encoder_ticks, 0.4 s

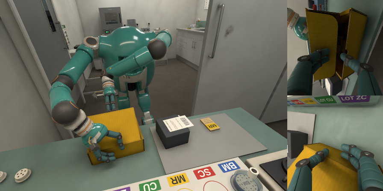R joints 78 42 -35 60 86 -80 97, 648 -147 64, 8 52 -85, 29 -83 -48, 30, tips 0 -24 146, 12 23 146, -12 22 146. L joints 119 5 -99 95 40 -96 126, 486 -151 113, 85 3 -53, -53 -3 -85, 26, tips 0 22 146, 12 -21 147, -12 -22 147. Torso joints 417. Base. Camera 1003 -90 504, -85 15 -51, 21 98 -5
2938,2528,1645,2731,3023,1135,3157,30,0,-24,146,12,23,146,-12,22,146,3400,2107,924,3125,2504,954,3483,26,0,22,146,12,-21,147,-12,-22,147,417,0,0,2048

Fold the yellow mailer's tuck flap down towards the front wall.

2937,2529,1645,2735,3023,1136,3158,31,0,-26,146,12,23,146,-12,22,146,3416,2147,997,3132,2627,997,3426,40,0,28,145,12,-26,147,-12,-33,148,417,0,0,2048
